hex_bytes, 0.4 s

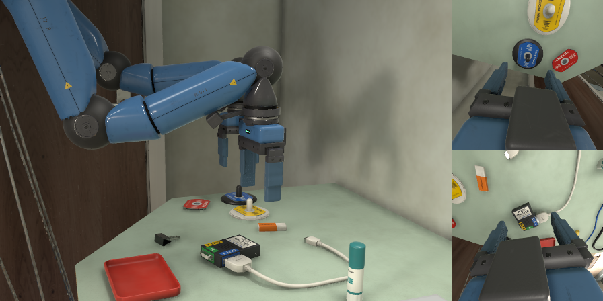R 64 266 914, 0 100 0, 39 0 -92, 94. L 36 297 1271, 0 100 0, -91 0 -42, 80. Camera 405, 0 21 98, 100 0 0

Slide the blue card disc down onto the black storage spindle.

done
